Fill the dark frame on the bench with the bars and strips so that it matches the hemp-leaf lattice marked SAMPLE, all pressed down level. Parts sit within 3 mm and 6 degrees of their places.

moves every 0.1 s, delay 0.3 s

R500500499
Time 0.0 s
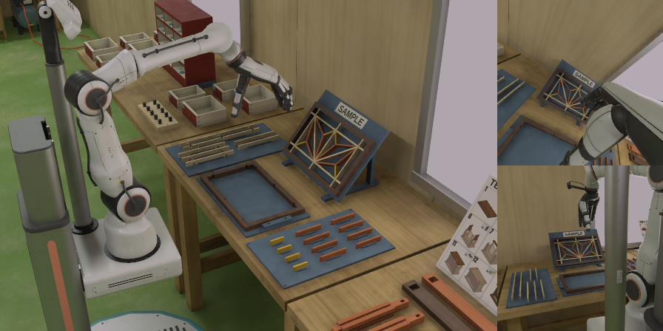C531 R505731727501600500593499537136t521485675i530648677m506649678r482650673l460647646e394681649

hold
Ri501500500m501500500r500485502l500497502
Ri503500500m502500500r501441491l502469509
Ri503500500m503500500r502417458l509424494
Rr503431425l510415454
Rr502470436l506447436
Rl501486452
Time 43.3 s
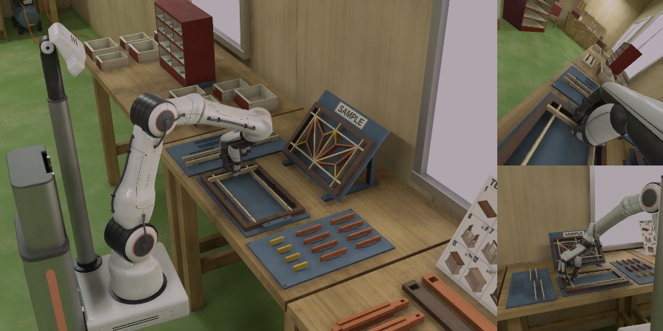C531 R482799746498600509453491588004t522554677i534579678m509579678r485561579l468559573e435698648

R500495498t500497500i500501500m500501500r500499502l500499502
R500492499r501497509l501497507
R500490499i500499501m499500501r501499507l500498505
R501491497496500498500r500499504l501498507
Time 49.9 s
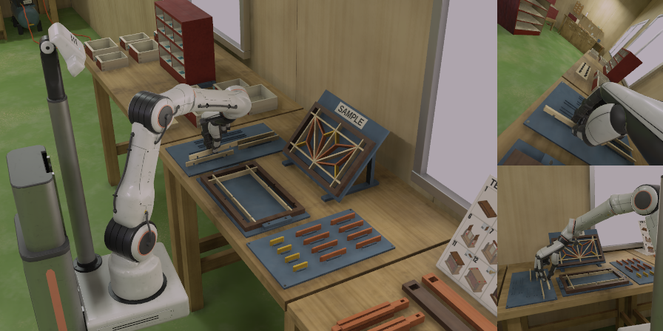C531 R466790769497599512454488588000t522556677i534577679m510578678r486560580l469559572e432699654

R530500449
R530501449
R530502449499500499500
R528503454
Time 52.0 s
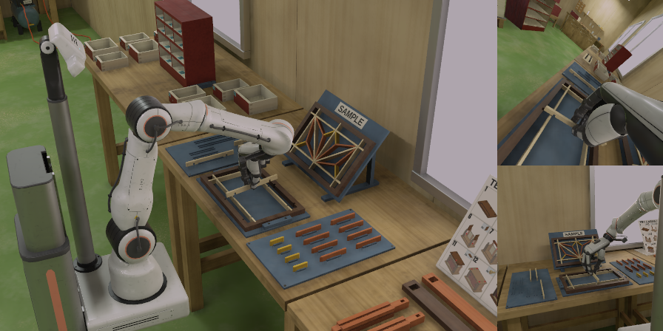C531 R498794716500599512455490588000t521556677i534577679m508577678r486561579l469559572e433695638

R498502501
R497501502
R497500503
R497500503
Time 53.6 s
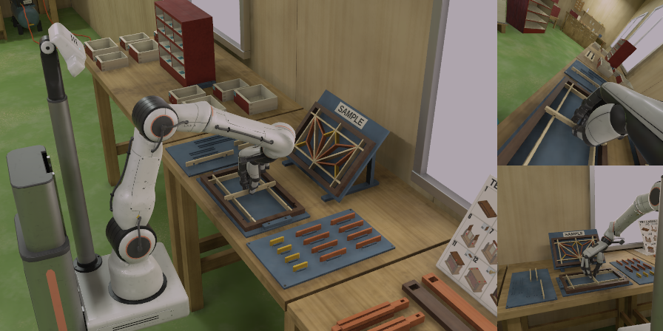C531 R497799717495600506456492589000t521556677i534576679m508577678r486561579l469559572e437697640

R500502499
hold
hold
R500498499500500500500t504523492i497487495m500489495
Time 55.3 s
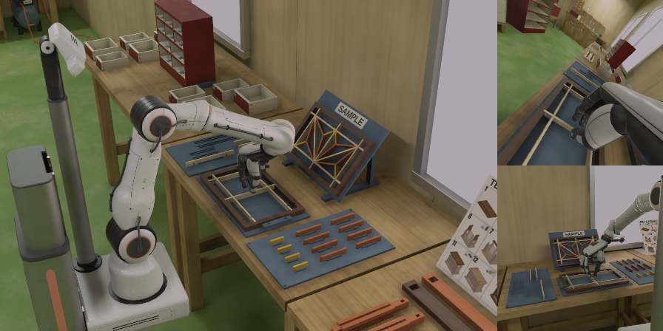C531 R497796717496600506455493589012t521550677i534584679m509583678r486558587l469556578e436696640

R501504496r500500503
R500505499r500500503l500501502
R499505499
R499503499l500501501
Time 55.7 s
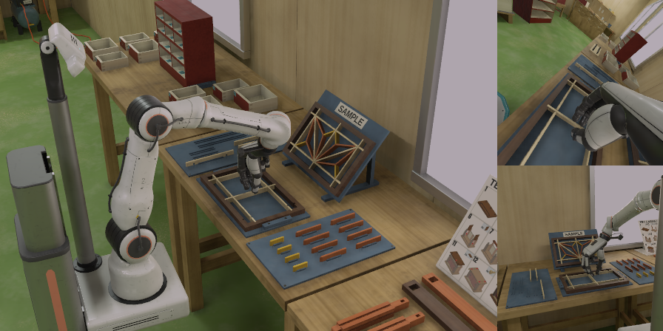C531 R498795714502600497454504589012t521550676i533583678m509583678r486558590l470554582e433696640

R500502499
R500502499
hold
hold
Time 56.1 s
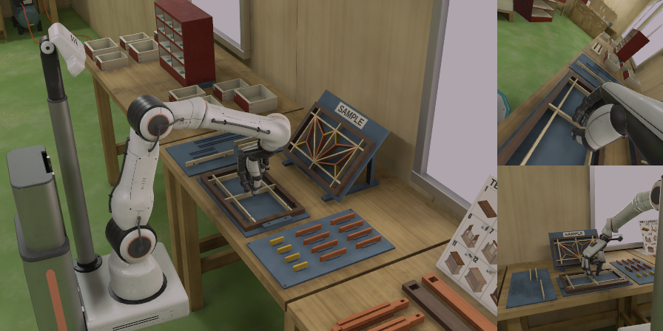C531 R498798714503600496454505589011t521550676i533583678m509583678r486558593l470555584e434696640

R499494501
R497488504
R490485515501500500500
R482487527502500501500
R475490538503500501500
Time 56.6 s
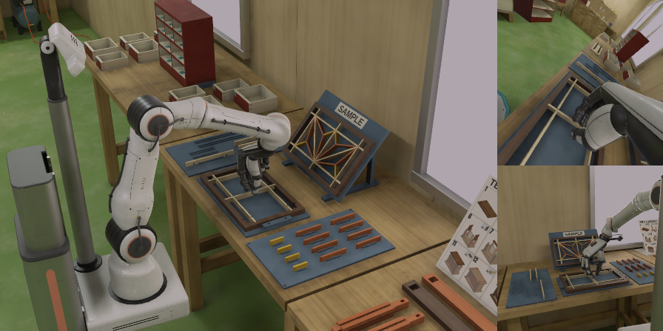C531 R498796715503600496454505589011t521550676i533583678m509583678r486558593l470555584e434696640

R471493545503500501500
R469495550504500502500
R469497551505500502500
R469498550505500502500
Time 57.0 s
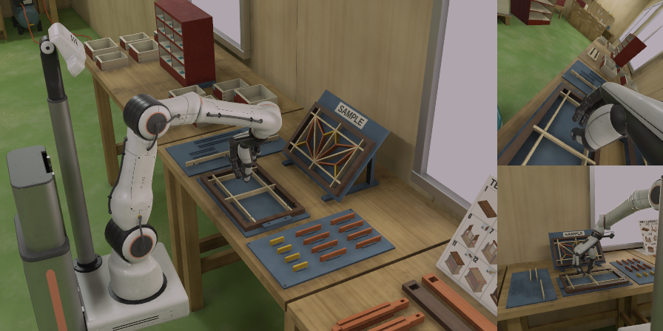C531 R489791728502600499454502589011t521550676i533583678m509583678r486558593l470555584e432695641

R468499550505500502500
R468500550505500502500
R469502548505500502500
R474503541505500501500
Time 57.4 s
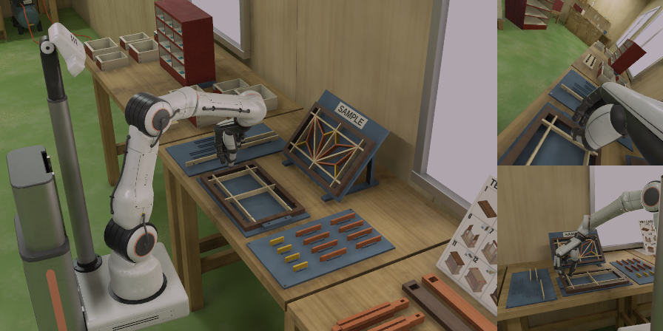C531 R476791751499600502454497589011t521550676i533583678m509583678r486558593l470555584e432697648

R479504533505500501500
R485504522
R491504513503500501500
R496504506
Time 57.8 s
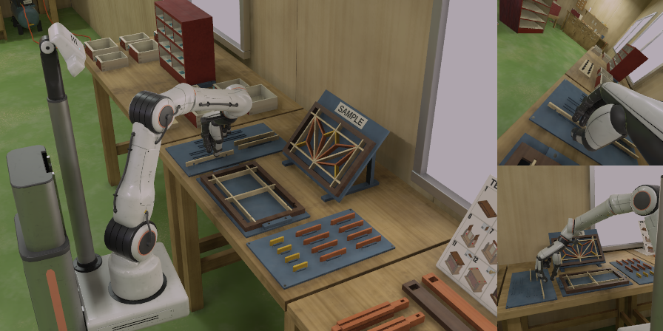C531 R463792771497600507453493588011t521550676i533583678m509583678r486558593l470555584e433699656

R498503503
R499502500
hold
R500500499
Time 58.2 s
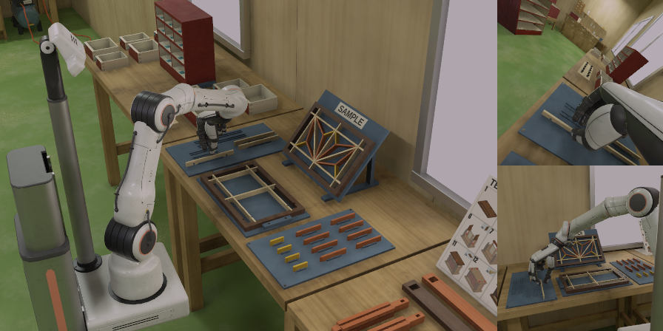C531 R460794777496599509453490588011t521550676i533583678m509583678r486558593l470555584e433701660

hold
hold
R500504499501501500500
R500509499
R500512499
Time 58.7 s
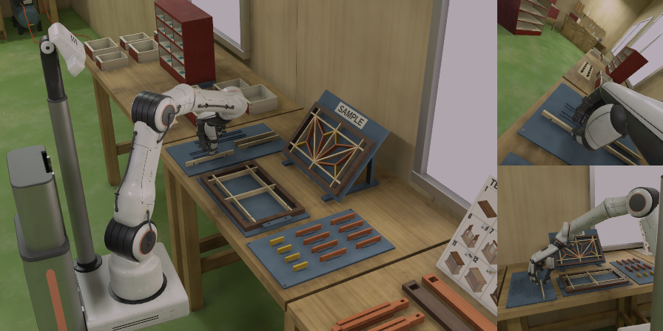C531 R460794777495599510453489588011t521550676i533583678m509583678r486558593l470555584e433701660

R500511499
R500509499
R500506499
hold
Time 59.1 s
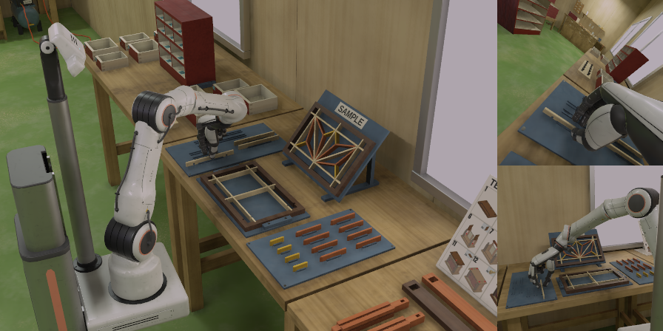C531 R460799777495599510454489588011t521550676i533583678m509583678r486558593l470555584e434701661

R499500499
hold
hold
R500499499
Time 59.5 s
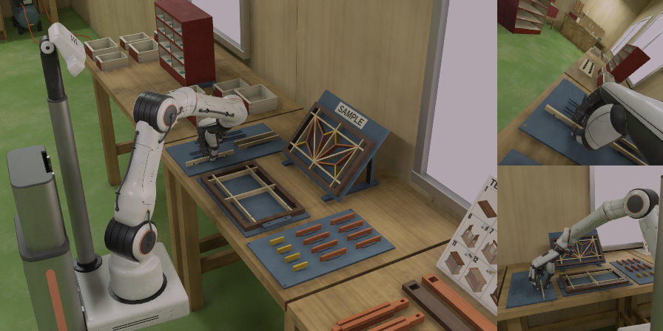C531 R460801777495599510454489588011t521550676i533583678m509583678r486558593l470555584e434702662

hold
Rt500501500i500498500m500497500
Rt500503500i500496500m500495500
Ri500496500m500495500
Rt500503500i500496500m500495500
Rt500503500i500496500m500495500
Rt500499500i500495500m500499499
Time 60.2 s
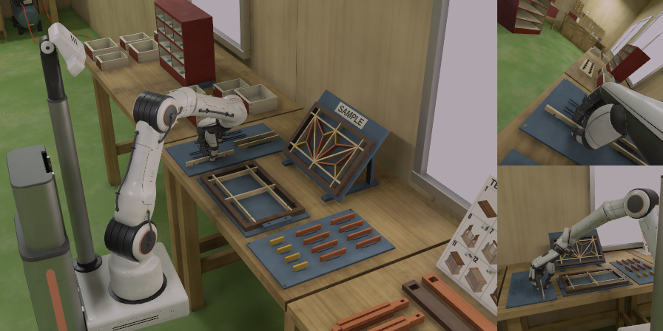C531 R460801777496599510454489588008t521551676i533581678m509580678r486558593l470555584e434702662

Rt500501500i500499500m500498499
Rt501512496i499496498m499493496r500500498l500500498
Rt503524491i497491495m499488494r500500496l501500496
Rt504530488i497486494m498484492r500500496l501501496
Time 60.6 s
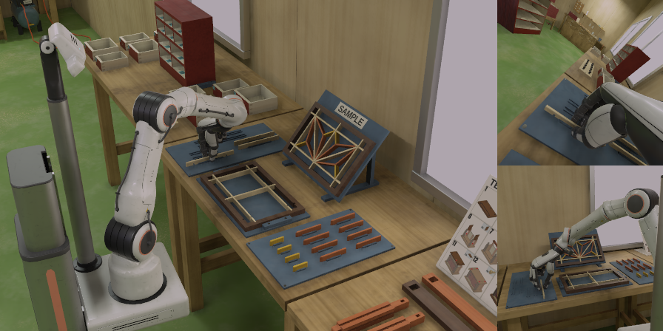C531 R460801777496599510454489588004t521552677i534577678m509577679r486558593l470555584e434702662

Rm499483492r500500496l501501496
Rt503526489r499500496l501501496
Rr499500496
R500498498i496485494m497483491r500501496l500501497
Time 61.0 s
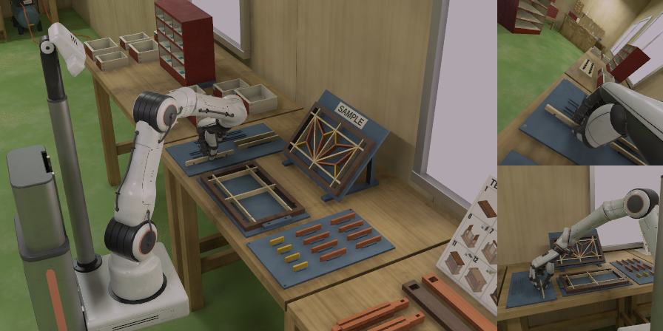C531 R460801777495599510454489588000t521556675i533577678m509577678r486558590l470556581e434702662

R500495498t503526490r500501496l500501497
R500488498
R501482497r500501497l500501497
R506478487
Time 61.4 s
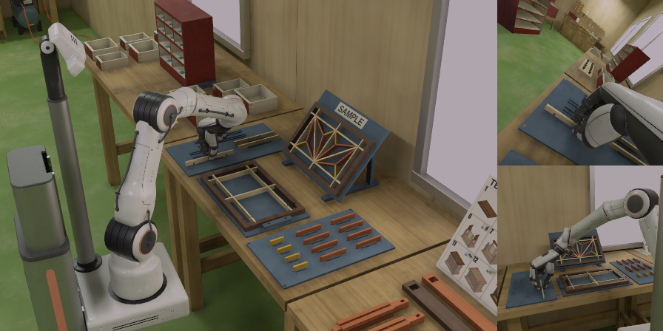C531 R460801777496599511454489588000t522556675i534577678m511577679r486557586l470557577e434702662

R513478475m500485492r499502498l500501498
R522483460500500500500
R529489450500500499500
R532494445t503527489r500502499
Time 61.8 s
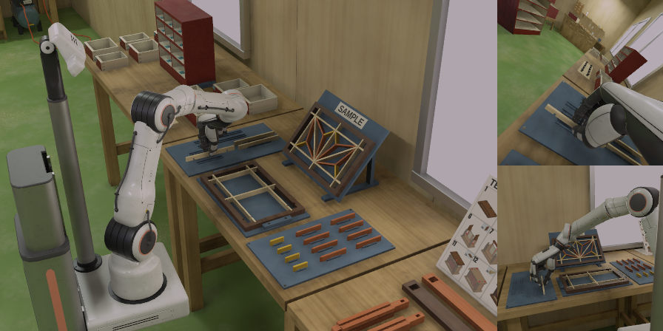C531 R461795775496599511454489588000t521555676i534577678m507576678r486559581l469558573e433700659

R533496443
R532498443499500500500
R532499444
R532500444498500499500
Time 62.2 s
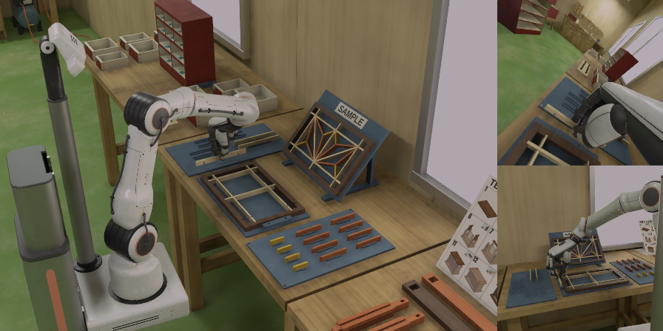C531 R473790755497599512454488588000t521555676i534576678m509576678r485560580l469559572e431696647

R533500443
R533500443
R533502444
R532503444498500499500
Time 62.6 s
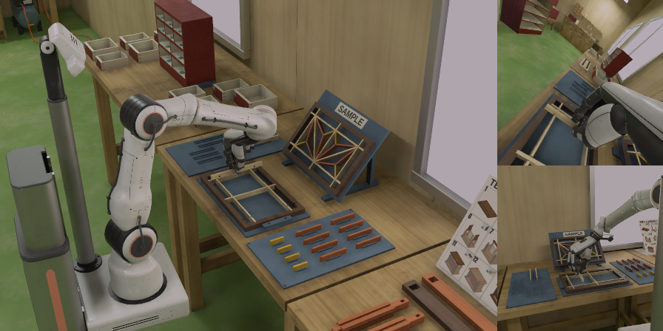C531 R487789731498599513455487588000t521555676i534576678m509576678r486561580l469559572e429695639

R532503445
R528504452
R522505463
R514505474
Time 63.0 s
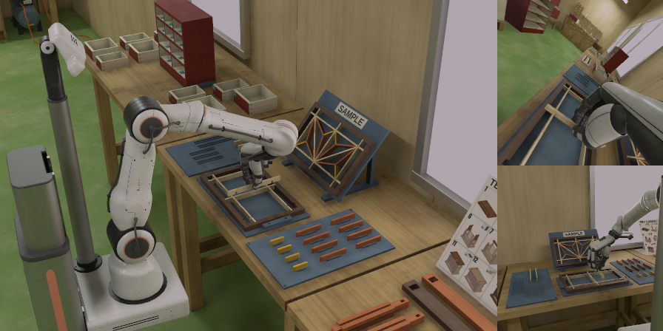C531 R501790707499599513455488588000t521555676i534576678m509576678r486561580l469559572e432695635

R509505483
R505505490
R502504496
R501502498
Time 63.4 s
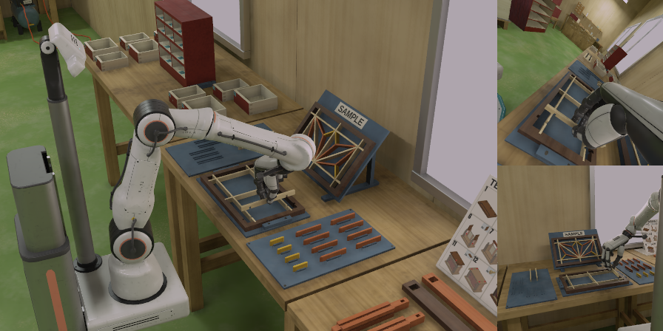C531 R511791690500599513455488588000t521555676i534576678m509576678r486561580l469559572e437696633

R500500499500500499500
hold
hold
hold
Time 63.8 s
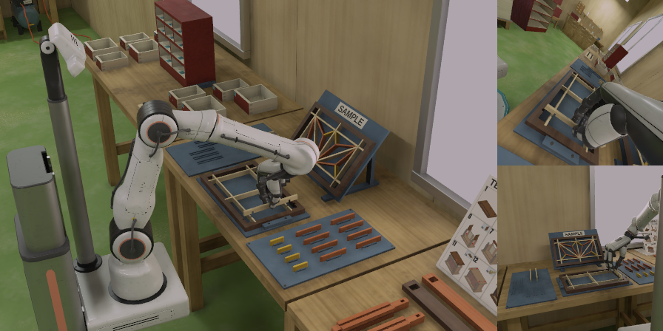C531 R513793687499599512455489588000t521555676i534576678m509576678r486561580l469559572e439697633

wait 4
R499500500
hold
hold
hold
R498503500499498499500
R498507500499497498500
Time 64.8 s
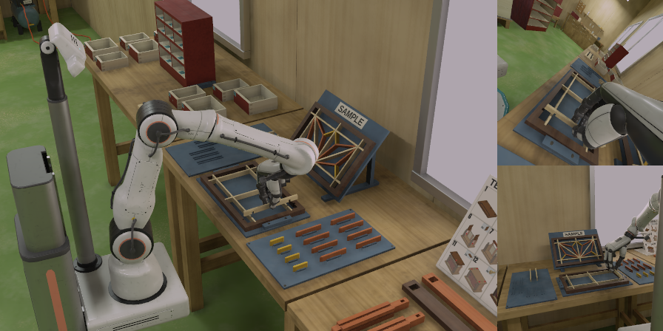C531 R513794688500599512455490588000t521555676i534576678m509576678r486561580l469559572e439696633

R498507500499498498500
R498505500
R498502501
R498501503
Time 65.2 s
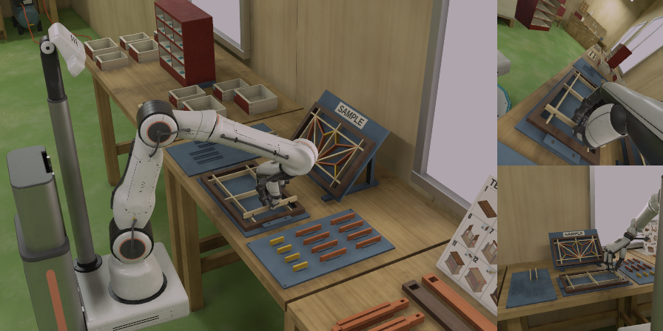C531 R512795688501599511452491587000t521555676i534576678m509576678r486561580l469559572e439696633

R498500503
R497501502
R497501500500500501500
R498502498499500502500
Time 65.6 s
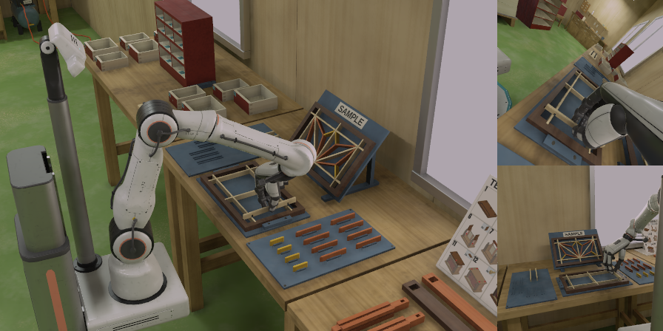C531 R512797689502599510452492587000t521555676i534576678m509576678r486561580l469559572e439696634

R500503497499500502500
R500502497499501502500
R501501496499501502500
R501501496
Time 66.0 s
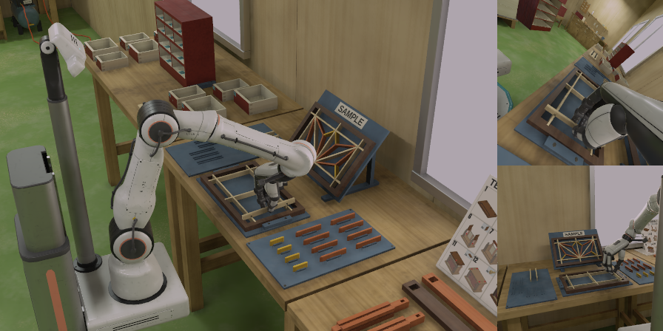C531 R511798689501600509452492587000t521555676i534576678m509576678r486561580l469559572e439697634

R499501498
R498502500
R498503501
R498502501
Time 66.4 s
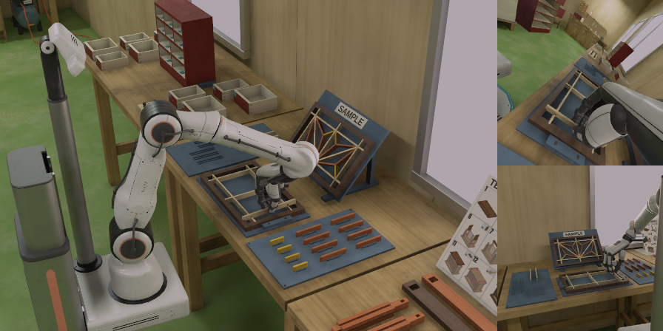C531 R512798688498600509453492588000t521555676i534576678m509576678r486561580l469559572e441697634

R499501500
R500502499
hold
hold
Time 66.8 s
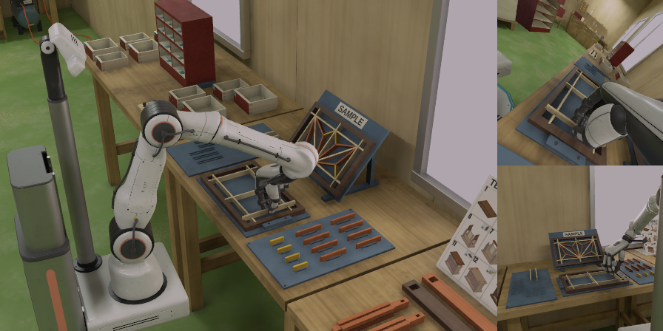C531 R511799688498600508453492588000t521555676i534576678m509576678r486561580l469559572e441697634

hold
Rt501514495i498492497m500492496
R500498500t501500500i500499500m500499500
Rt500499500i500501500m500501500
R499498499t500499500i500502500m499502500
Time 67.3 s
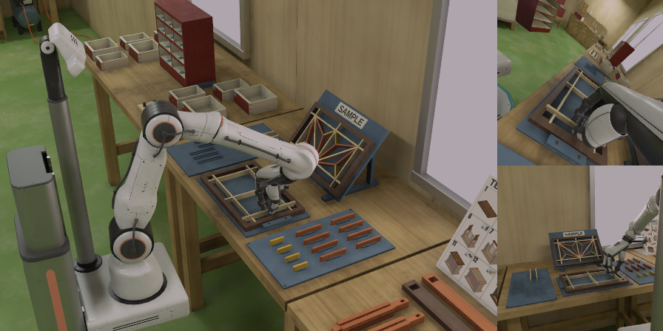C531 R512800688498600508453492588000t521555676i534576678m509576678r486561580l469559572e442697635

R499498499t500499499i500502499m500502499
R499497500t500498500i500503500m500503500
R499497500t500497500i500503500m500503500
R499495500t500498500i500503500m500503500r500499501l500499501
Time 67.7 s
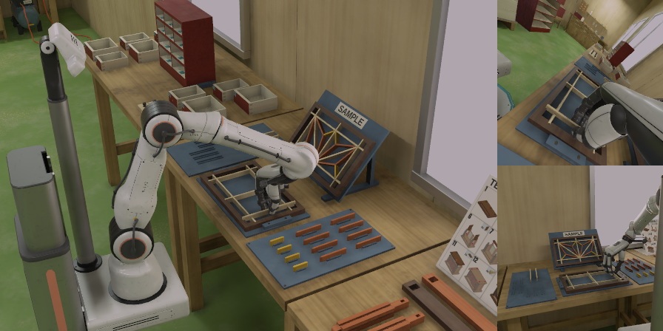C531 R512799688498600508453492588005t521552676i534578678m509578679r486561580l469559572e442697635

R499492500t500500501i500502500m500503499r500497504l501498505
R500490499499500500500m500502500r500495506l501496506
R502491496496500498500t500500501r500498508l501498507
R503494494493500497500
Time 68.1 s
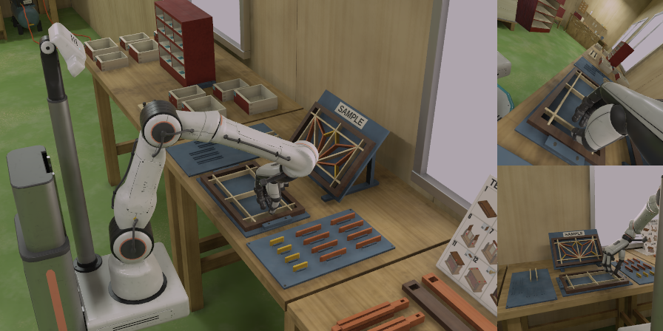C531 R511798689498600508453492588010t521550676i534582678m509582678r486561580l469558573e441697634

R502498493492501497500r500499504l501500503
R502502494493501497500r500500503l501500502
R501504497r500500503l501500503
R500505499r500500503
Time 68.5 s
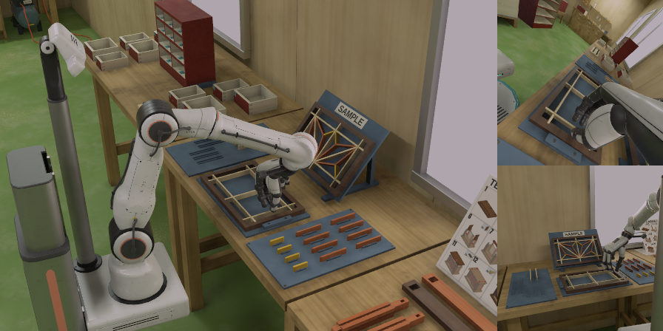C531 R512795687501600502453498588011t521550677i534582678m509583678r486558588l469555580e439697634

R500505499l500500502
R499504499
R499502499r500500501l500500501
R499501499
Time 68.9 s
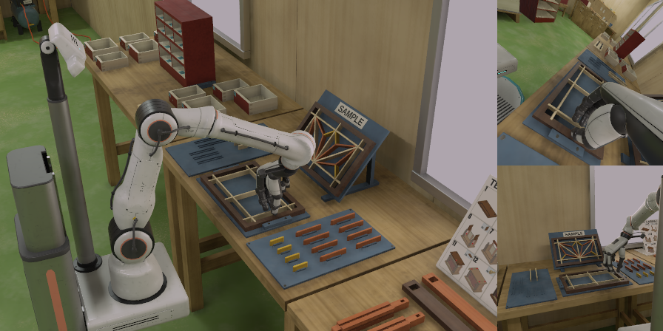C531 R513797685503600496454505588011t521550677i534582678m509583678r486557593l470555584e438696635

Ri500501501
R500502499499500500500
Ri500502501
hold
R500501500
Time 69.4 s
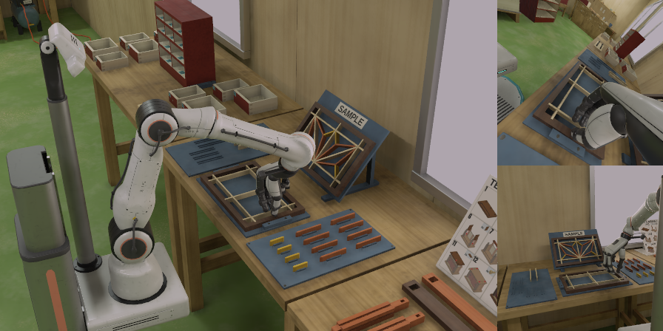C531 R513798685503600496454505589011t521550677i533582678m509583678r486557594l470555585e439696635

R499495502i501503501
R498489508
R496486522501500500500i500501500
R494488536i500499500
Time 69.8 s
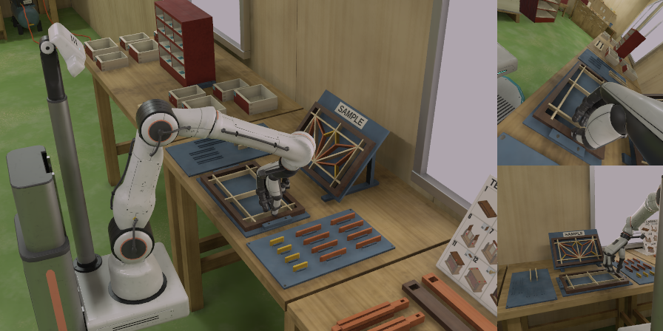C531 R513798685503600496454505588011t521550677i533582678m509583678r486557594l470555585e439697635

R492491550502500500500i500499500
R490493560503500501500
R489495565503500501500
R489497565504500501500
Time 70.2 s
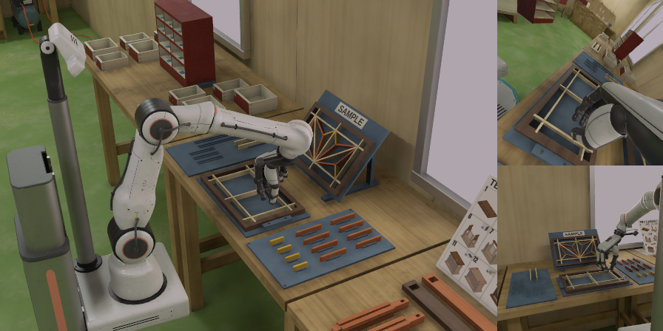C531 R512793694503600496454505589012t521550677i534584679m509583678r486557594l470555585e438697637

R489498565
R489498566504500500500
R489498565505500501500
R489498564
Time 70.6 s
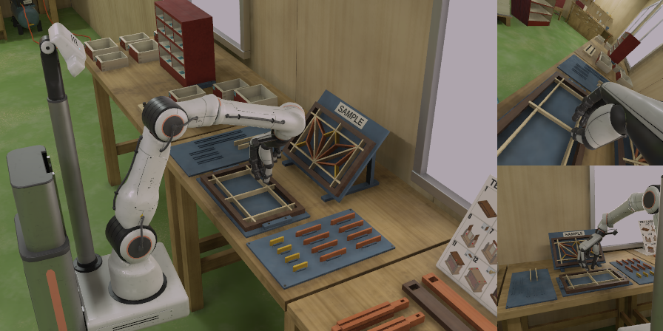C531 R507791726500600499454501589012t521550677i534583679m509583678r486557594l470555585e442699645

R489499564505501500500
R490499564505501500500
R490500564505500501500
R489500565
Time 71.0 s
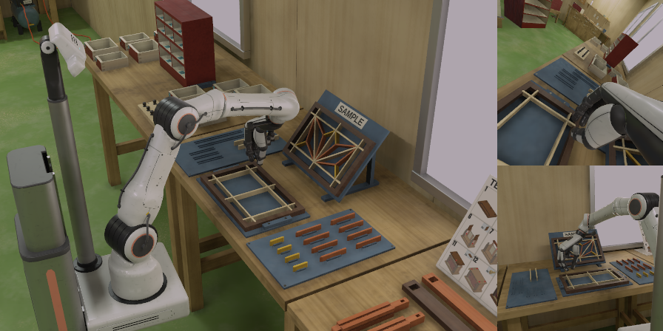C531 R502790755498600501453498588012t521550677i534583679m509583678r486557594l470555585e448705658

R490501564505500500500
R490502562505501500500
R491503554505501500500
R493503543
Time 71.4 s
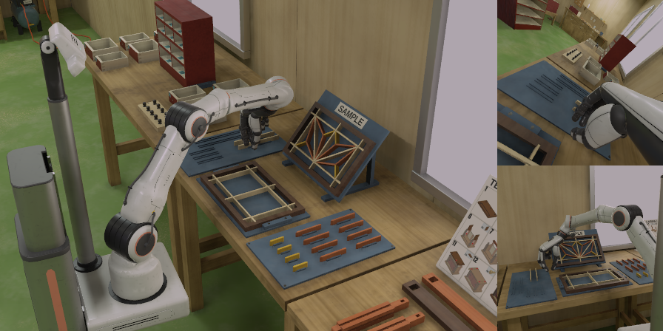C531 R497791783497600504453495588012t521550677i534583679m509583678r486557594l470555585e453716673

R497503528504500500500
R498504519
R499503510
R499502505
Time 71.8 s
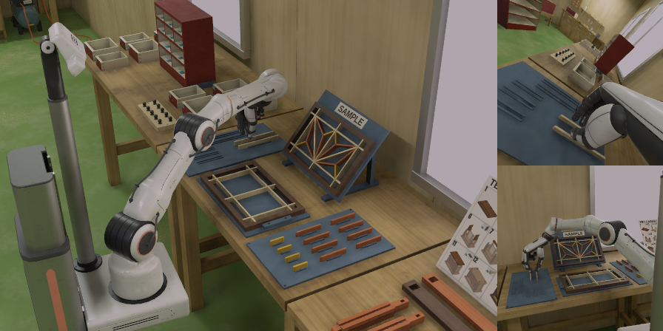C531 R494792805496600508454491588012t521550677i534583679m509583678r486557594l470555585e457732688

R500500501
R500500500
hold
hold
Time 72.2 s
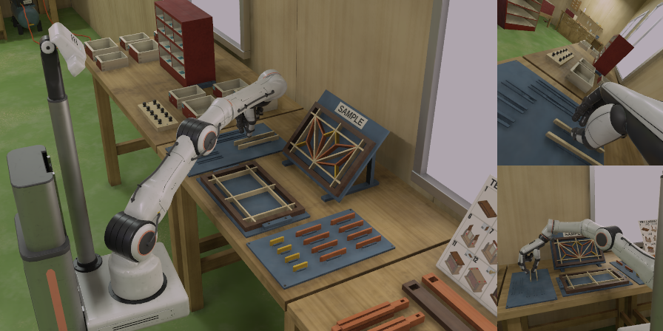C531 R493794810496599510454490588012t521550677i534583679m509583678r486557594l470555585e458738692

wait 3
R500499498
hold
R500498498
hold
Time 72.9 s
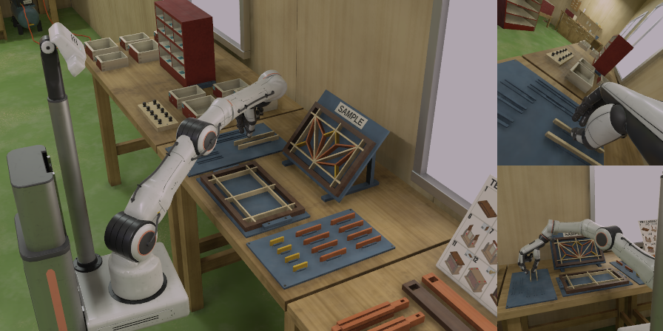C531 R493794810496599510454489588012t521550677i534583679m509583678r486557594l470555585e458738692

hold
R499504499
R499509499500501500500
R499512499
R500510499
